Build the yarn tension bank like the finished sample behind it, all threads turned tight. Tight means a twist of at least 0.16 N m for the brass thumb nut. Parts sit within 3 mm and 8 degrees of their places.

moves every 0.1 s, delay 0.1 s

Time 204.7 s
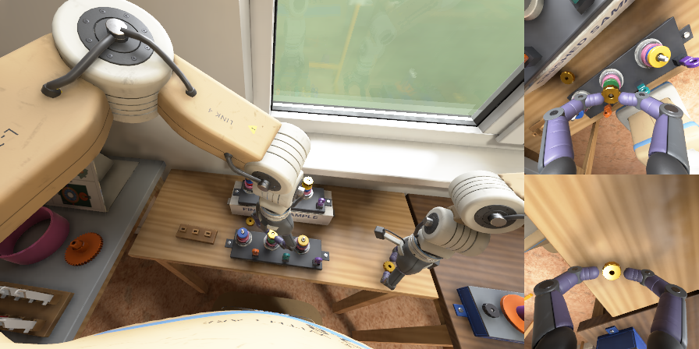C552 R582643286500600499561500579033t500475630i500524630e622539274 L507628301499600500574500433018t500517629i500482631e464525306

L506499503500542499500e501504500
L506499503500532499500e501502500
L507499502500513499500e502502499
hold
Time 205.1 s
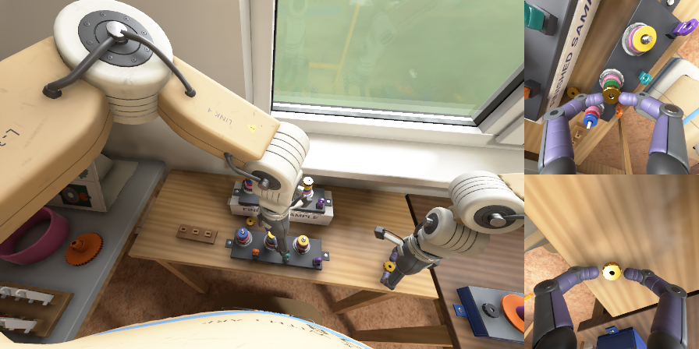C552 R582643286500600499561500579033t500475630i500524630e623539274 L507628301499600500541500409018t500518629i500483630e464525306

hold
L507499501501523499500
L507499501501542499500
L507499501500532500500e507498496
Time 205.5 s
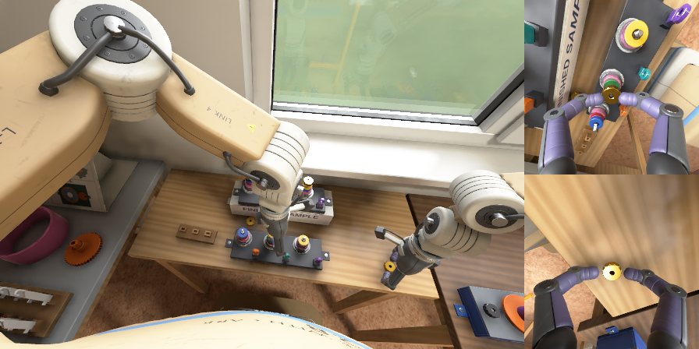C552 R582643286500600499561500579033t500475630i500524630e623539274 L506628301500600501520501402018t500518629i500483630e464524306

L507499500500513500500e502503500
L507499499500503499500e503503499
hold
hold
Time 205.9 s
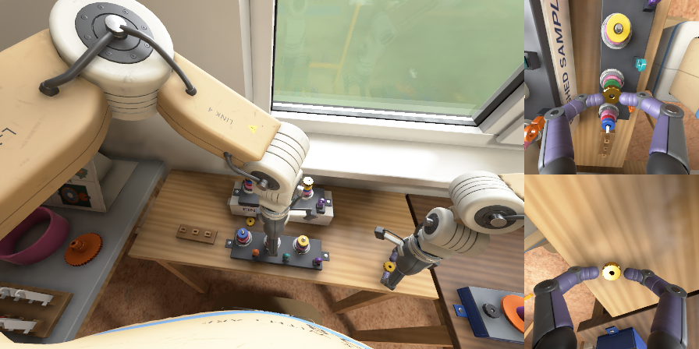C552 R582643285500600499562500579033t500475630i500524630e623540274 L506628301499600500500500400018t500518629i500483630e465524305

L508499499500497499500t500487492i500522486
L508499499500491499500t500496498i500508496
L507499499501472499500t500501500i500499500
L505499499501454499500t500503500i500497500
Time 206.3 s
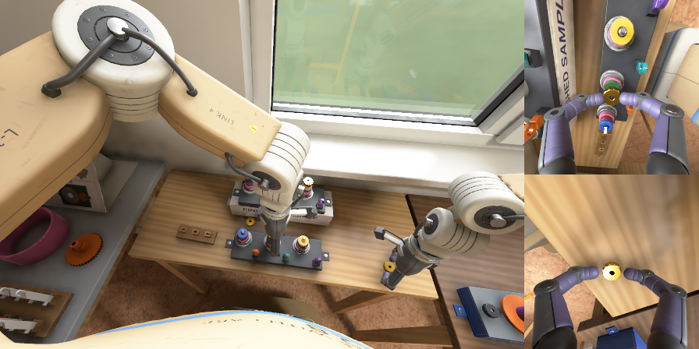C552 R582644285500600499561500579033t500475630i500524630e622540274 L507628301500600500510500400019t500519629i500483630e465524305

L502499498500445499500t500505500i500496500
L499499498500443500500t500504500
L497499498500443500500t500502500
L498499498500444499500
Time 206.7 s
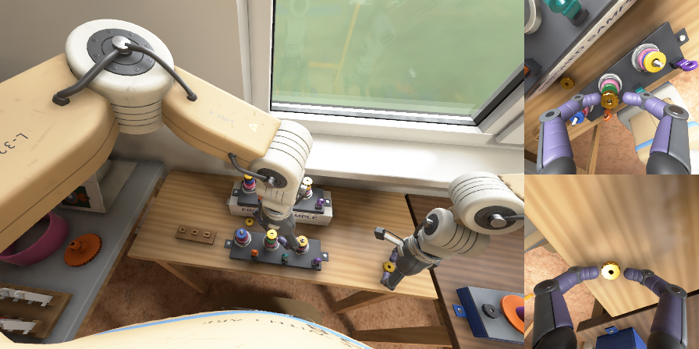C552 R582644285500600499561501579033t500475630i500524630e622540274 L508628301500600500578500438029t500523629i500478631e462529307

L499499498500443499500
L500499499500444500500
L500499499500444500500i500501499e503504500
L499499498500443500500
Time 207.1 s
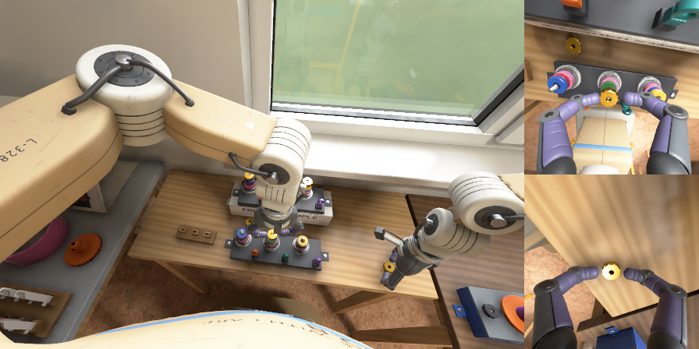C552 R582643285500600499561501579033t500475630i500524630e622539274 L508628301500600500596500527030t500523629i500477631e460535308

L499498498500444500500i500502499e503499500
L499499499500444500500i500502499e503497499
L499499499501444500500i500501500e503500499
L499499499500444500500i500499500e501499499
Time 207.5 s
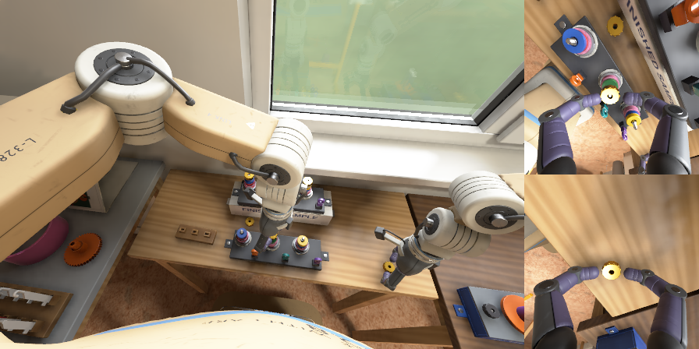C552 R582643285500600499561500579033t500475630i500524630e622540274 L508628301500600500554500584028t500523629i500478630e460535308

L499499499500444499500
L499498500500447499500t500500501e502498501
L499499500500467500500
L499498499
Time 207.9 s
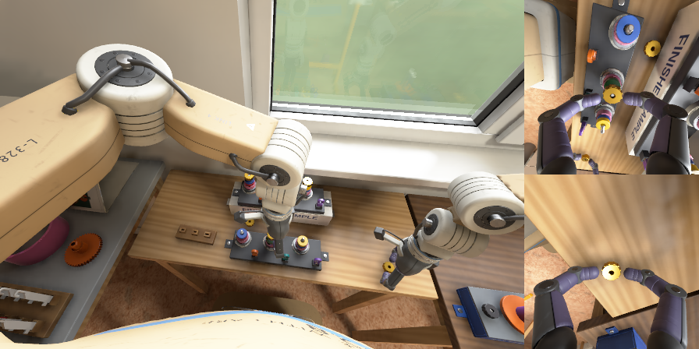C552 R582643285500600499561501579033t500475630i500524630e622539274 L508628301500600500478500597029t500523630i500477630e461534308

L499498499500498500500
hold
Lt500495500i500505500
L499499499500503500500
L499499499500505500500
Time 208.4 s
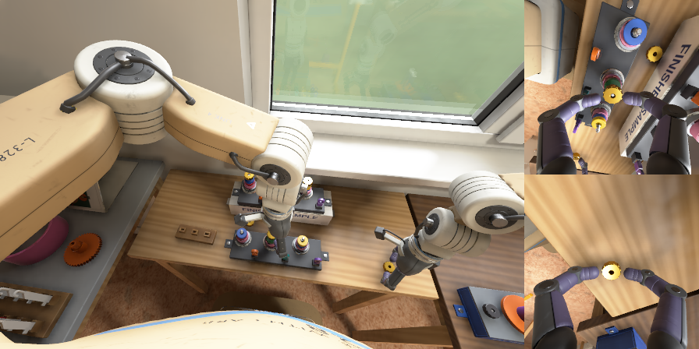C552 R582643285500600499561501579033t500475630i500524630e622539274 L508628301500600500476500597028t500523630i500478630e461534308

L499499499500504500500t500502500i500505500
Li500505500
Lt500498498i500504498
L499499499500504500500t500491496i500513493
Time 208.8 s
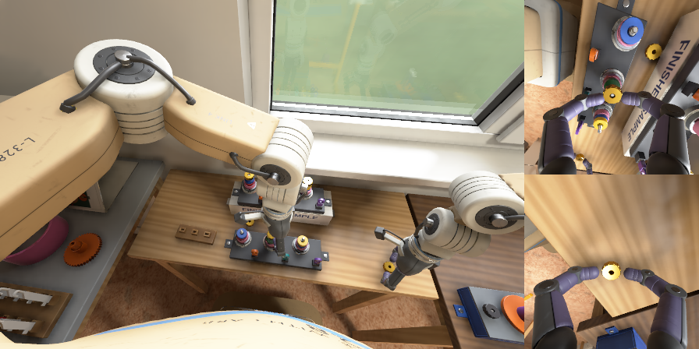C552 R582643285500600499561501579033t500475630i500524630e622539274 L508628301500600500480500598022t500522630i500483631e461534308

L499499499500523500500t500490495i500513492
L499498499500540500500t500492496i500512493
L499498500501531500500t500490496i500515492
L499498501501513499500t500488495i500518490
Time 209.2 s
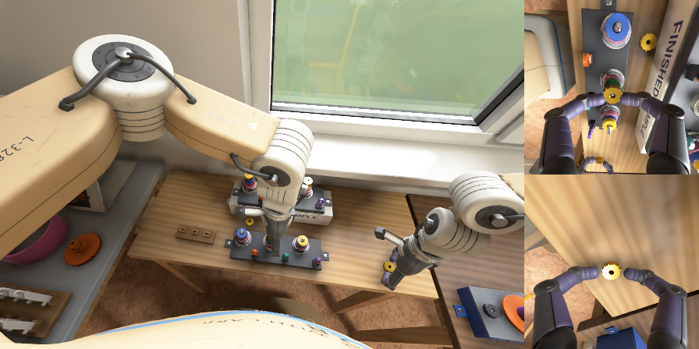C552 R582643285500600499561501579033t500475630i500524630e622539274 L508628300500600500511500599019t500519629i500484630e462532307

Lt500487493i500521487
L499499500500500500500t500485491i500524484
L499499500t500484490i500527482
Lt500482488i500529479
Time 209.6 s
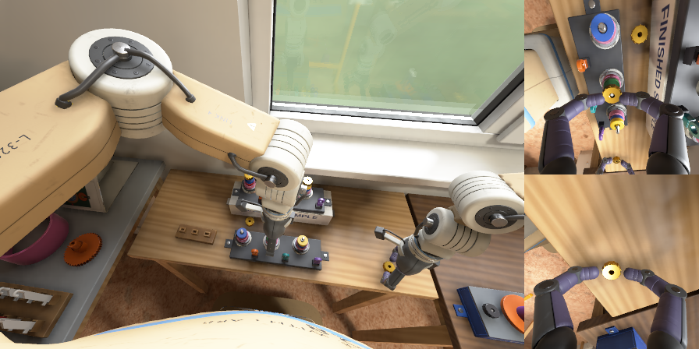C552 R582643285500600499561501579033t500475630i500524630e622539274 L508628301500600500522500597018t500518630i500483630e462532307

L499499500500504500500t500482489e502497499
L499499500500523500500e504491498
L499499500500540500500
L499499501501531500500
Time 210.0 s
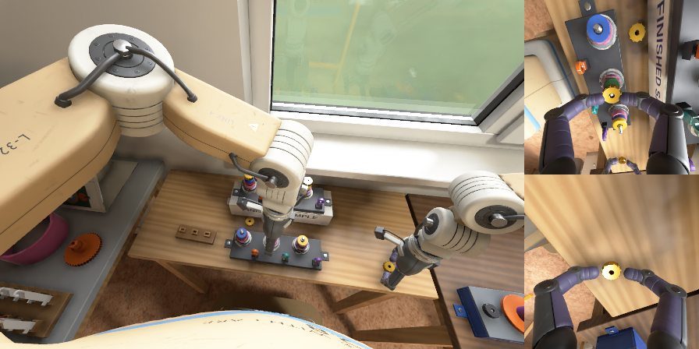C552 R582643285500600499561500579033t500475630i500524630e622539274 L508628301500600500536500593018t500518630i500483630e462530307

L499499501501512499500
hold
L499499502
L499499502500501500500
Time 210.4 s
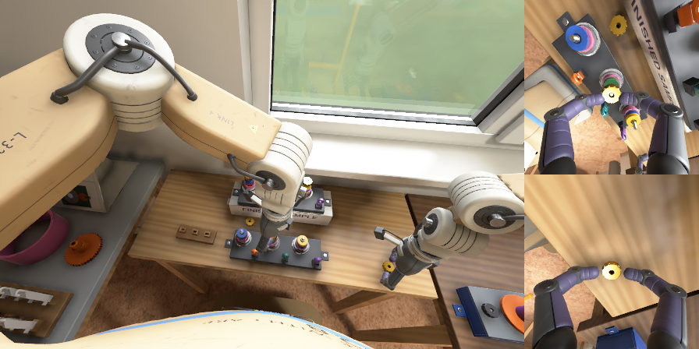C552 R582644285500600499561501579033t500475630i500524630e622540274 L508628300500600500560500580018t500518630i500483631e463528307

L499499502500506500500
L499499502501510500500
L499499502501508500500
hold
